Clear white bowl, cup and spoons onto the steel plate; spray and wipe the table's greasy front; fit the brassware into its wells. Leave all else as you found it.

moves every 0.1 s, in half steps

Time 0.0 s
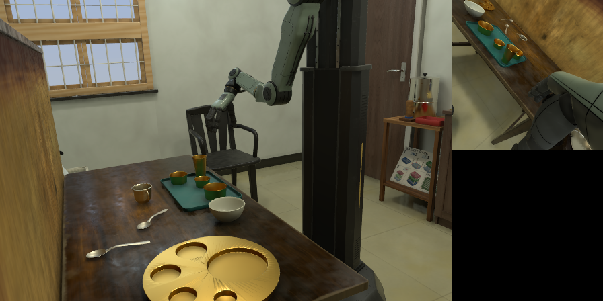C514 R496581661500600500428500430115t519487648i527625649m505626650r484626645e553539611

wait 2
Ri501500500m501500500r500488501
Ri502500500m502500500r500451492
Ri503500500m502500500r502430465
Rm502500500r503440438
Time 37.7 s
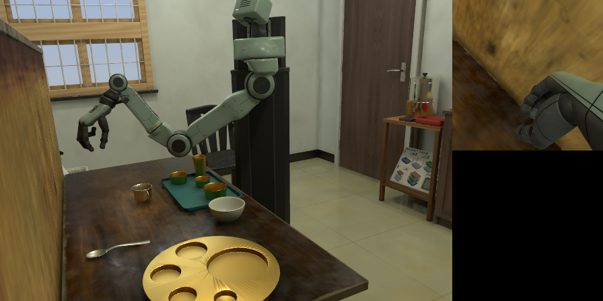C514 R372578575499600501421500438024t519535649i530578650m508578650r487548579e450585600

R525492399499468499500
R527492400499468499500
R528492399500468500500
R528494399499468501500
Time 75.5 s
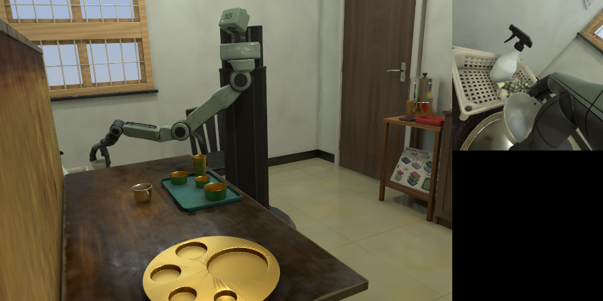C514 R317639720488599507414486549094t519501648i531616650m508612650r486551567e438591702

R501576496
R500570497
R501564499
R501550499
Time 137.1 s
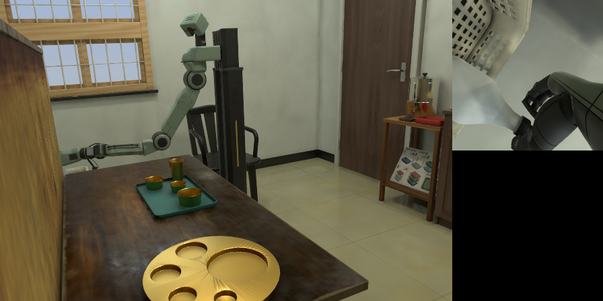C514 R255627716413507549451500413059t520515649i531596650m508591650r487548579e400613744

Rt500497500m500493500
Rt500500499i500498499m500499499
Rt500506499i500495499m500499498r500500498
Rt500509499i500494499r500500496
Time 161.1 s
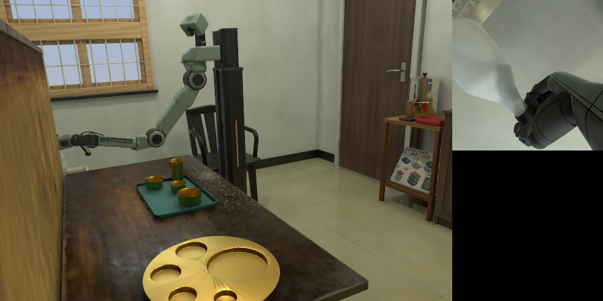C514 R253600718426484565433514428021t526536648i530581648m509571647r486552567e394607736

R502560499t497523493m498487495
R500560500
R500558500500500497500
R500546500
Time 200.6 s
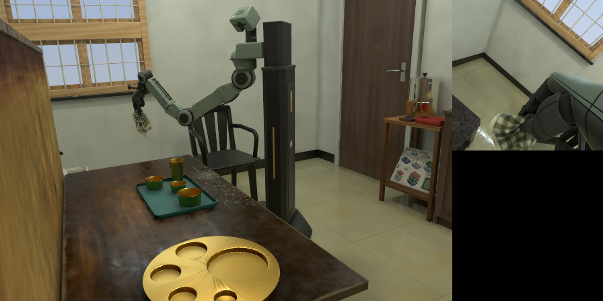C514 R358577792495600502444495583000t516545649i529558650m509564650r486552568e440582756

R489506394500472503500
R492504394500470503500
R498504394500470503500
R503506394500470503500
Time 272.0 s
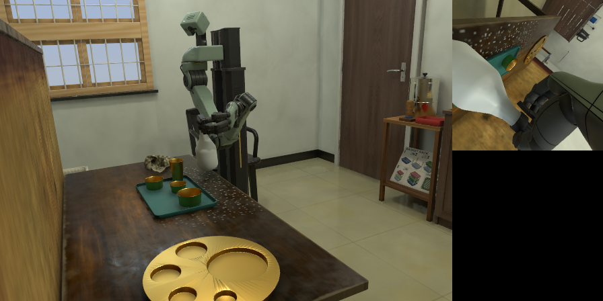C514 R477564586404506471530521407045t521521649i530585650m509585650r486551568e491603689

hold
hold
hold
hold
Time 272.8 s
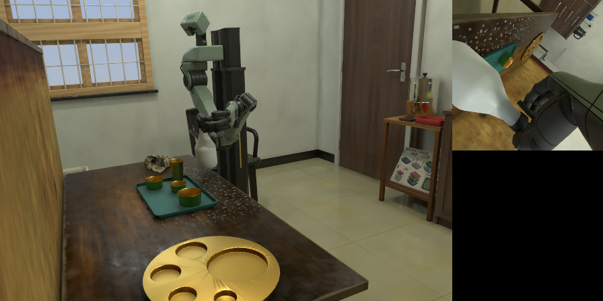C514 R477562586404503471529516406047t520520649i531587650m509586650r486552567e491604689

R500464500478500504500t498512499i500497500m499491498
R498450501484500505500t498511499m499492498
R498438501490500503500t498511499m499493498
R490432507i500495499
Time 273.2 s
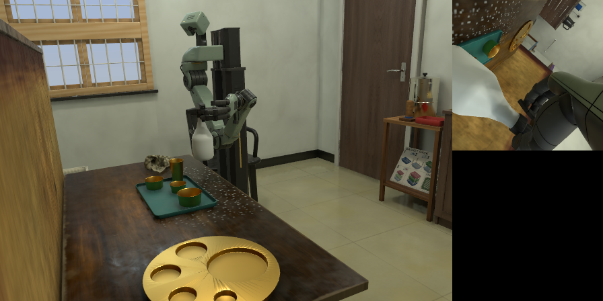C514 R477550586404498471529506405051t520517649i531589650m508585650r486552567e491602688

R476436515498502501500t499511499m499494498r500500501
R450460529501506502500t499511499i500496499r500499501
R426486542501510502500r500499502
R414502548500510500500t498510499
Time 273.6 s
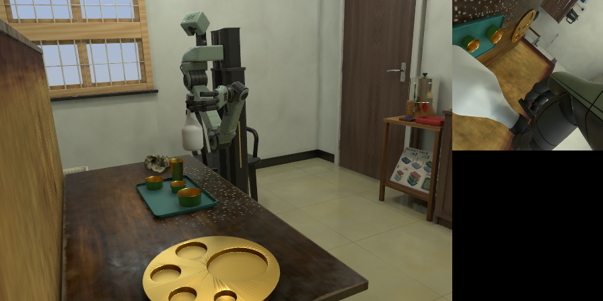C514 R464543594403498475525506403052t520517649i531591650m508585650r486551568e489602687

R411508551500510500500m500495499
R411510551501512502500r500499501
R411510551498512501500r500499501
R411510551500512500500t499510499
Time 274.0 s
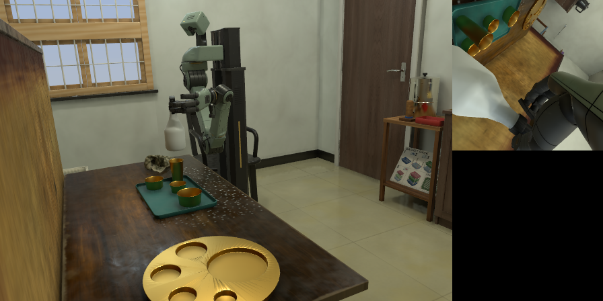C514 R444546605402498482517505402052t520517649i531591650m509585650r486550569e479609691

R411510551500512500500r500500501
R411508551500512500500m499495498
R411510551501512502500r500500501
R411510551500512500500
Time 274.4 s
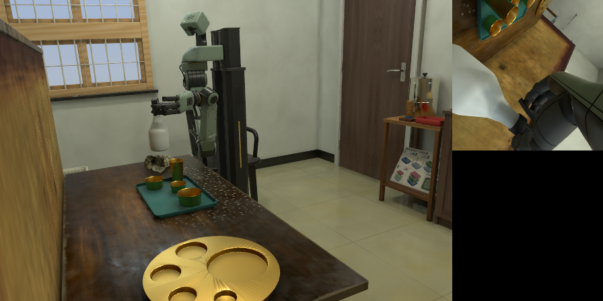C514 R424548617400497491509506401052t520517649i531591650m509585650r486550570e469615696

R411510551500512500500
R409508552500512500500
R411508551500510500500
R411508551500510500500
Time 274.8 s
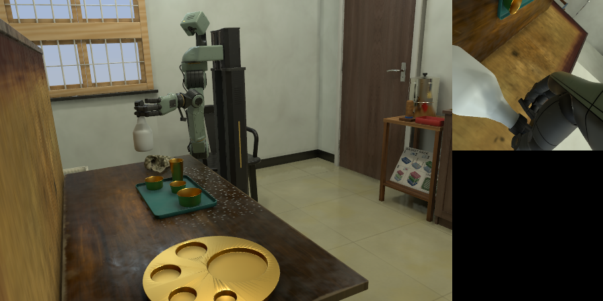C514 R403551628400498498501505400052t520517649i531591650m509585650r486550571e460619702

R411510551500512500500
R411510551500512500500
R411510551500510500500
R411510551501510502500
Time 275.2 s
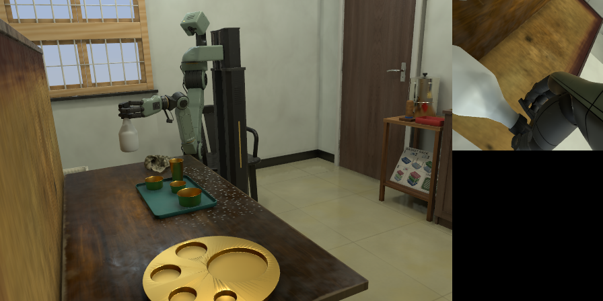C514 R383553640400498507493505400052t520517649i531591650m508585650r486550571e451622708

R411508551501510502500
R412508549500510500500
R411510551500510500500
R412510552500510500500
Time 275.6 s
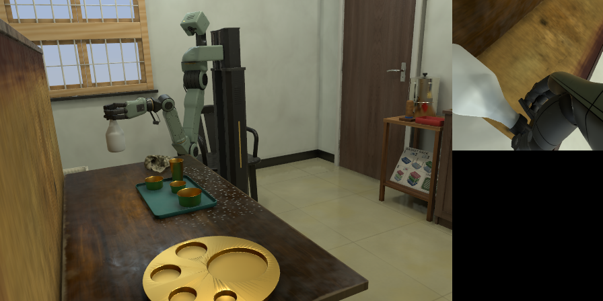C514 R363556652401498515485505401052t520517649i531591650m508585650r486550571e442623714

R411508551500510500500
R411510551500510500500
R411510551500512500500
R412510549500510500500
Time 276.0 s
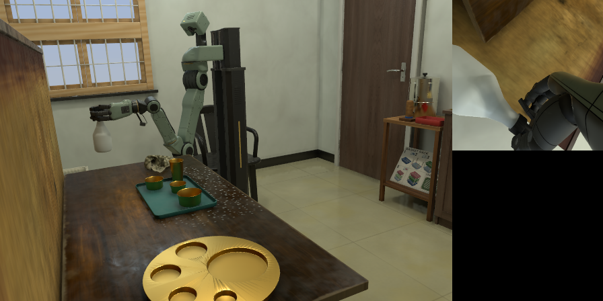C514 R342558663403498523477505403052t520517649i531591650m508585650r486550571e435623718

R412510549502510499500
R411508551501510502500
R409508549501510502500
R411510548500510500500
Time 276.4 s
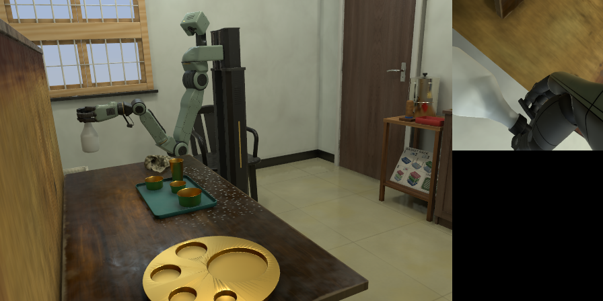C514 R322560675405497530469506405052t520517649i531591650m508585650r486550571e427622722

R412510549500510500500
R411508551500510500500
R409508549500510500500
R409508549500510500500
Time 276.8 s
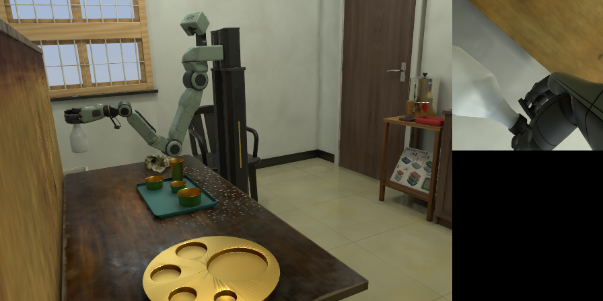C514 R302563687408498538462505408052t520517649i531591650m508585650r486550571e418620724

R411508548500508500500
R411508548500508500500
R411510551501510502500
R411508548501510502500
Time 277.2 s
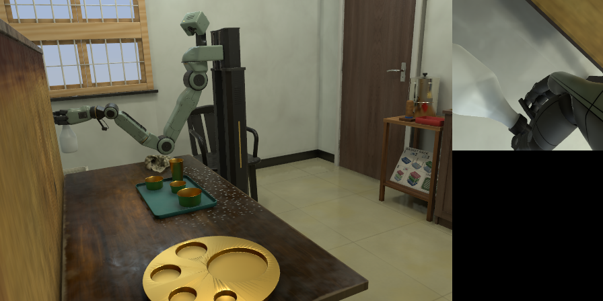C514 R282566698411497545455505411052t520517649i531591650m508585650r486550571e408615727

R411508548500510500500
R411512548500508500500
R413518547502508499500
R421536541502508499500
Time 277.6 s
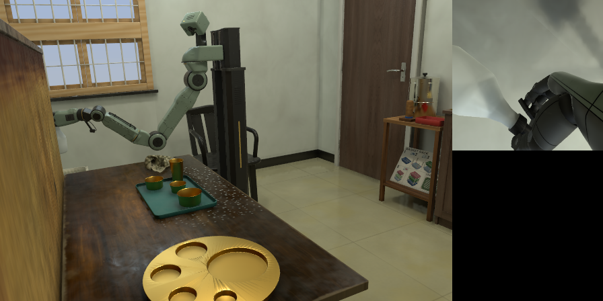C514 R262569710415497552448506415052t520516649i531591650m508585650r486550571e397609729

R433556534500506500500
R457578519500504500500
R480592507
R494598499
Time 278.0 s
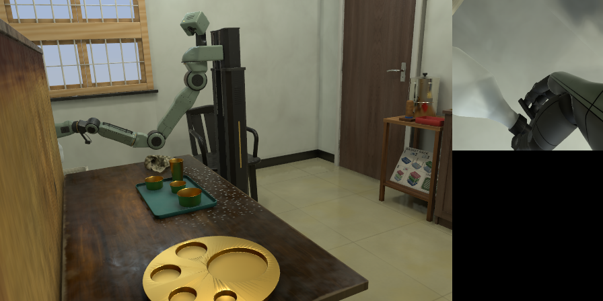C514 R253588715416498555445506417052t520516649i531591650m508585650r486550571e396609732

R499592496
R501578494
R502564496
R503558498
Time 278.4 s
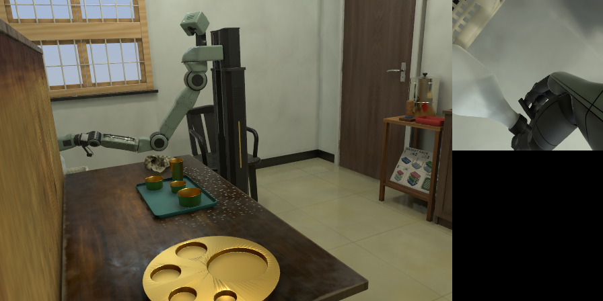C514 R253605714416497554445505416052t520516649i531591650m508585650r486550571e399611733

R502560499
R499560498
R500558500
R502546499
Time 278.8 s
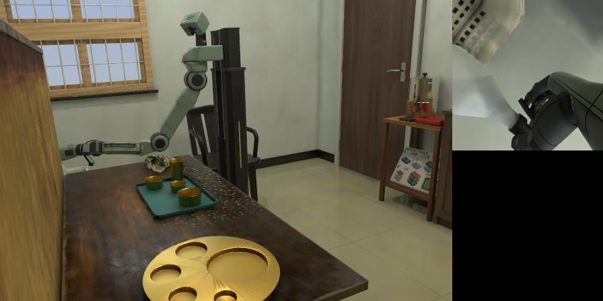C514 R254618714416498554446506416052t520516649i531591650m508585650r486550571e400612733

R502534499
R499526498
R499524498
R500520500
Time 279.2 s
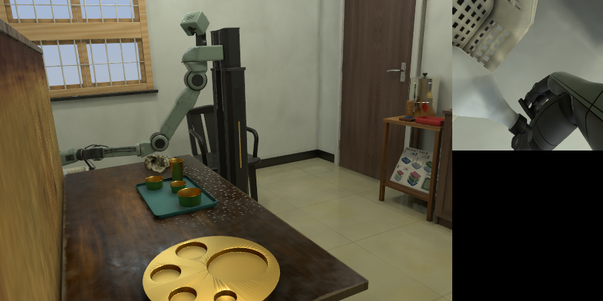C514 R253624714416497554446506416053t520516649i531591650m508585650r486550571e400612733

R500518503
R500510503
hold
R502508499
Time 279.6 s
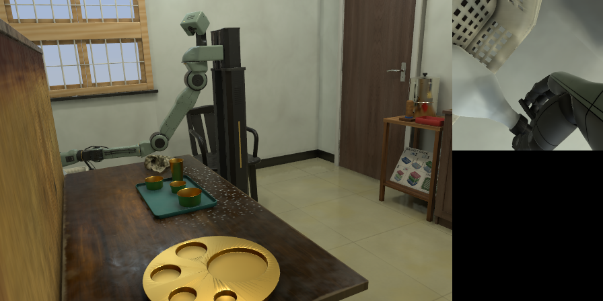C514 R253625714416497554446505416052t519517649i531591650m508586650r486550571e399612733

hold
Rt501507499i500496500m500496499
R501510502t500502500i500499500m500499500
R501512502t500499500i500501500m500501500
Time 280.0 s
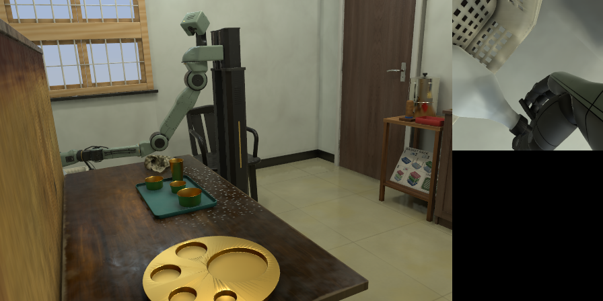C514 R253625714416497554446505416055t518515649i530592650m508586650r486550571e399612733

R502514499
Ri500499500m500501500
R503510500t501500500i500499500m500501500
R504512502t502499500i500501500m500503500
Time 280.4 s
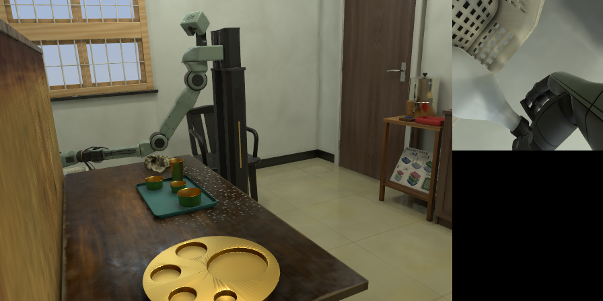C514 R253626714416497554446505416059t517513649i530595651m508588650r486550571e399611733

Rt503496500i501505500m500508500r500499503
R501510502t503493500i501509499m500514500r500499506
R500508500t501491500i501512499m500515500r500499506
R500506500t500491500i500513499m500514500r500499505
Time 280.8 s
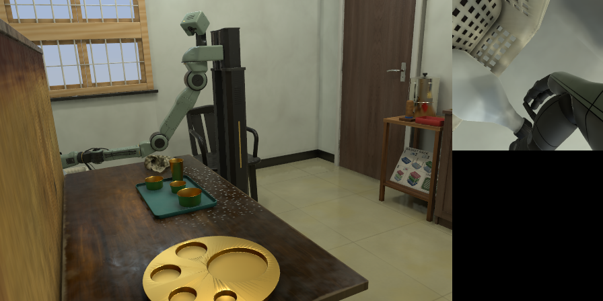C514 R253628714416497554446506416080t520505649i531606650m508603650r487549577e399612733

Rt500491500i500510500m500512500r500499503
Rt500490499i499508500m500511499
Rt500494500r500500501
Rt500498500i500502500m500503500r500500501
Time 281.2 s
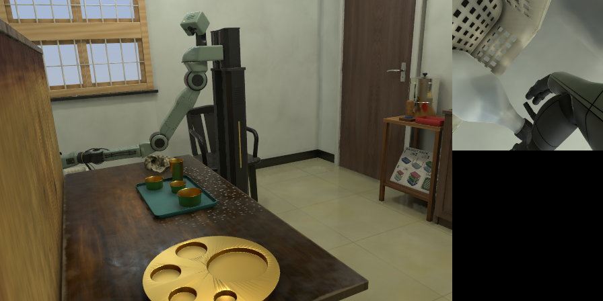C514 R253628714416498554446506416102t520495649i530616650m508615649r487548579e399612733

Rt500501500
hold
Rt500501500
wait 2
R513498491t500504500i500495500m500497500
R524496482t500507500i500492500m500493500
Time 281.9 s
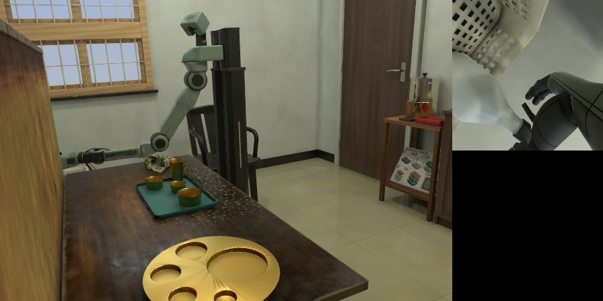C514 R255628713416498554446506416096t520499649i531613650m508614650r487548580e400612733

R535496477t500510500i500490500m500490500
R539492476t500510500i500490500m500489500
R533490481499500498500t500511500i500489500m500489500
R525484487496502495500t500511500i500489500m500489500
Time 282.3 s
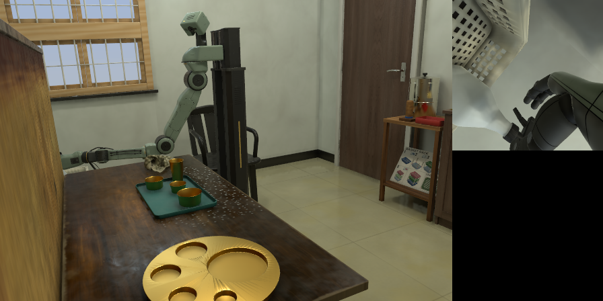C514 R263627708416499554446506416069t520511649i531600650m508600650r487548580e407616732

R522480486496502495500t500510500i500495500m500495500
R524482485496500495500t500502500i500495500m500495500
R527480483495500494500t500502500m500497500
R530476480494500492500i500498500m500498499
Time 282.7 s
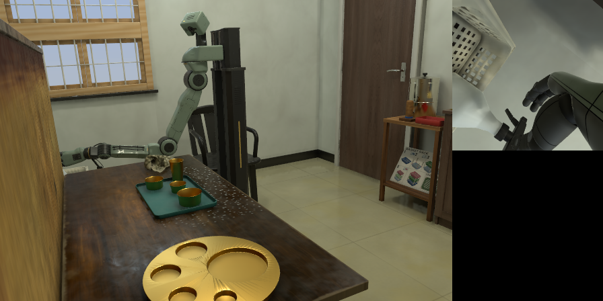C514 R268622704416505554446505416057t520517649i531594650m508594650r487548580e411618732

R533476481494500492500t500510499i499495500m500495499r500500498
R537478480493500490500t500501500i500499500m500499500r500500501
R558478470489498488500t500504500i500497500m500497500r500501500
R580480461487496485500t499497500i500502500m500502500r500500501
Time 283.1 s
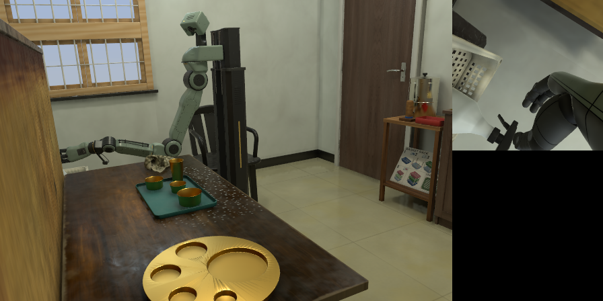C514 R280618698416516552448504415050t520522649i531591650m508591650r487549580e417621731

R589480459485498483500
R589482459484498482500t500498500
R589482459484498482500
R589482459484498482500
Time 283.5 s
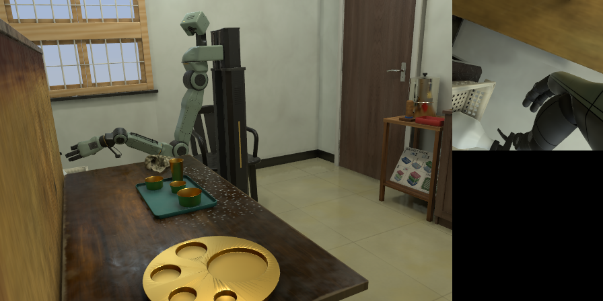C514 R300615689418534546451501413054t520520649i530593650m508593649r487548580e426625732

R591482458484498482500
R591482458484498482500
R588482458484500482500
R588482458484500482500
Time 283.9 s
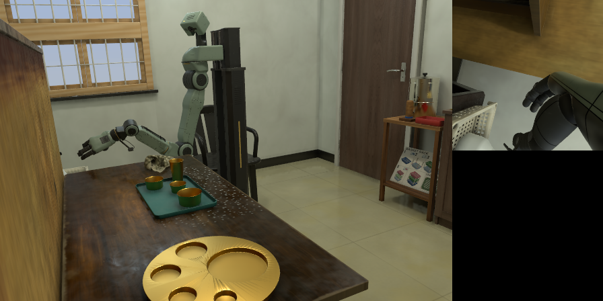C514 R321611679423549540453497412054t520520649i530593650m508593649r487548580e433626731

R588482458484498482500
R589482459484498482500
R588482461484498482500
R586482459486498481500
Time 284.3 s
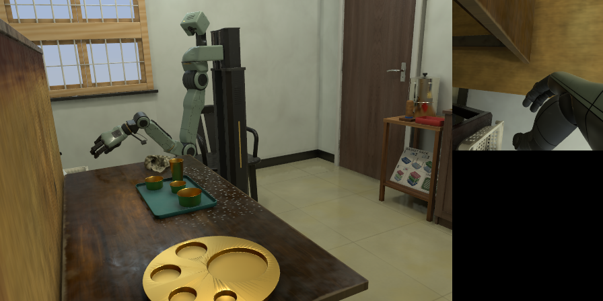C514 R342608669429563531455493411054t520520649i530593650m508593649r487548580e437627729

R588484458486498481500
R588484458484498482500
R588482458484500482500
R586482459483500480500
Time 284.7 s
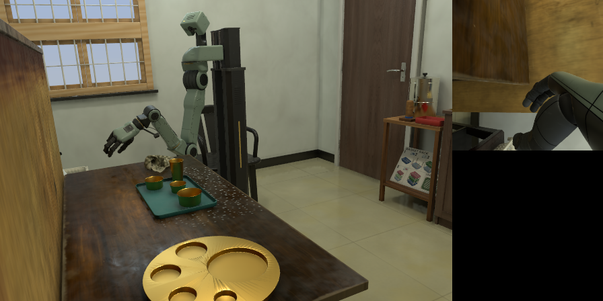C514 R362605660438575521456488411054t520520649i530593650m508593649r487548580e439626725

R588482458483498480500
R586484459486498481500
R588484458486498481500
R588482458483498480500
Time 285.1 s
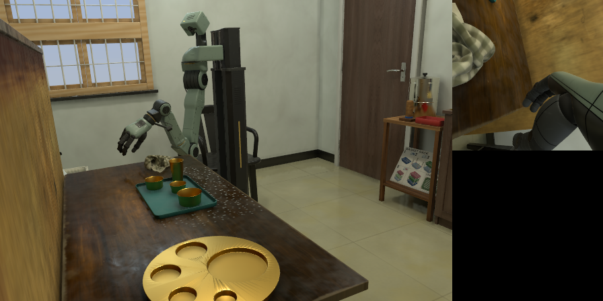C514 R383602650448585510457484411054t520520649i530593650m508593649r487548580e442625720

R588482458483498480500
R586484459484498482500
R585486457486498481500
R585484457486498481500
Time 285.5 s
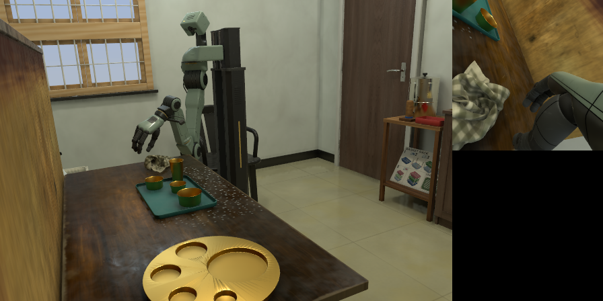C514 R403599640460592499456480412054t520520649i530593650m508593649r487548580e446624714

R577484463485498483500
R566488469487498485500
R547492476491498487500
R530494483494498492500
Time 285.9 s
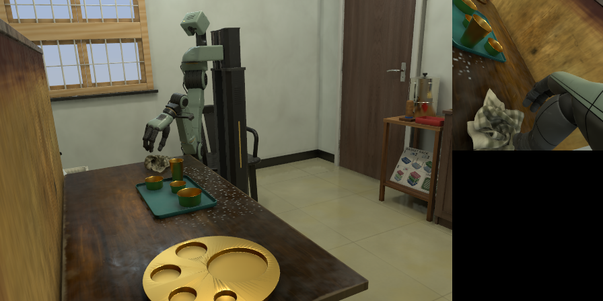C514 R416596634469595490456477413054t520520649i530593650m508593649r487548580e450623710

R514498492
R504500499499500498500
hold
hold
hold
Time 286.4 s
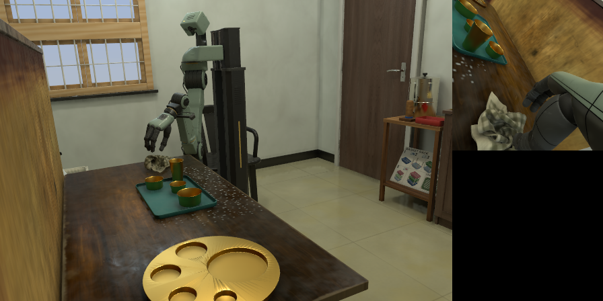C514 R418596633470595489456477414054t520520649i530593650m508593649r487548580e451622710

hold
R500510500
R498522501
R498534501
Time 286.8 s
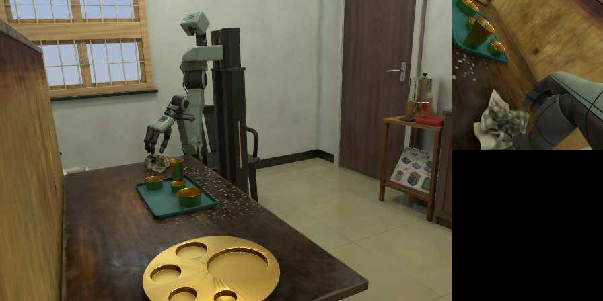C514 R417600633470595490456477414054t520520649i530593650m508593649r487548580e451623712

R499540498
R500544500
R500542500
R500534500
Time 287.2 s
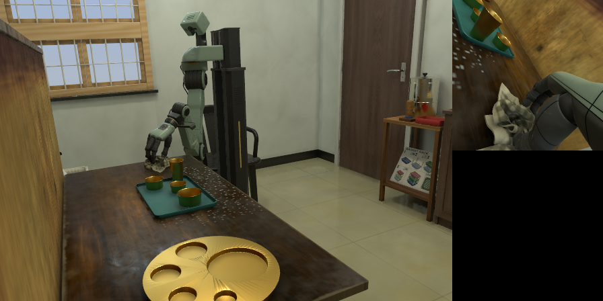C514 R417609633470595490456477413054t520520649i530593650m508593649r487548580e452626721

R500526500
R501516502
hold
Rt501497500
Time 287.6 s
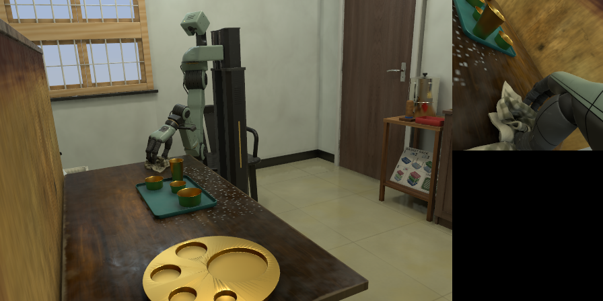C514 R418610633471595490456477413052t518522648i530593650m508593649r487548580e453627723

hold
Rt502500500i500499500m500499500
Rt502503501i500496500m500496500
hold
Rt501503501i500495500m500496500
Rt501503500i500496500m500496500
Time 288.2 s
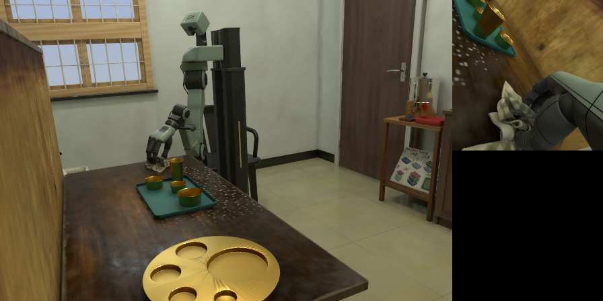C514 R418610633471595490456477413044t518525648i530588650m508589649r487548580e453627723

Rt501503500i500496500m500496500
Rt502503500i500496500m500496500
Ri500496500m500496500
R499506498t502502500i500496500m500496500
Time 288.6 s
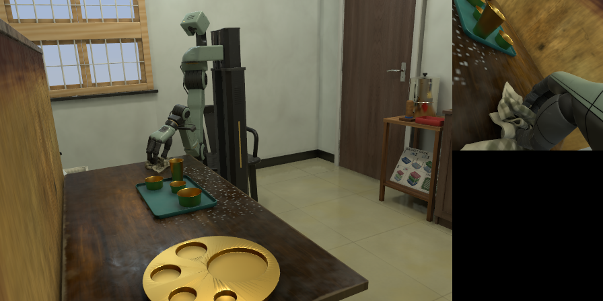C514 R418611633471595490456477413036t518528648i530583650m508584649r487548580e453627723

Rt502503500i500496500m500496500
Ri500496500m500496500
Ri500495500m500496500
Rt501502501i500495500m500496500
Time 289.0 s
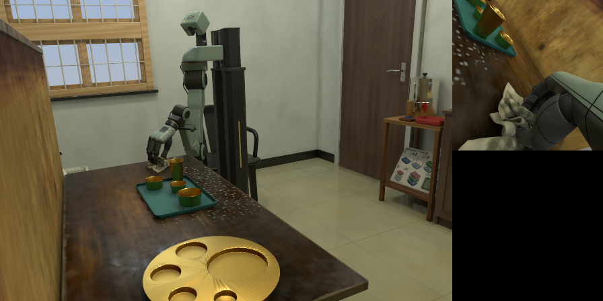C514 R418611633470595490456477413029t518530648i530578650m508579649r487548580e453627723

Rt501502501i500495500m500496500
Rt501503501i500495500m500496500
Rt501505500i500495500m500496500
Rt502505500i500495500m500495500
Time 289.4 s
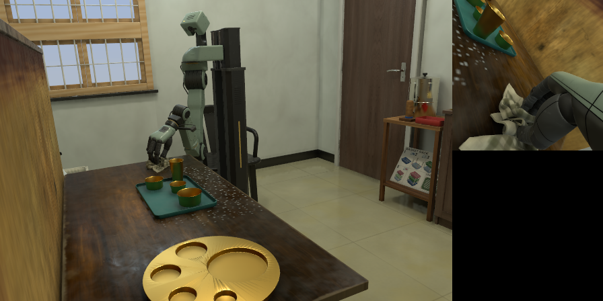C514 R418611633470595490456477413021t518534649i531572650m508575650r487548580e453627723

Rt502506500i500494500m500495500
R497504500t501505500i500494500m500495500
Rt501505500i500494500m500495500
Rt501506500i500493500m500494500
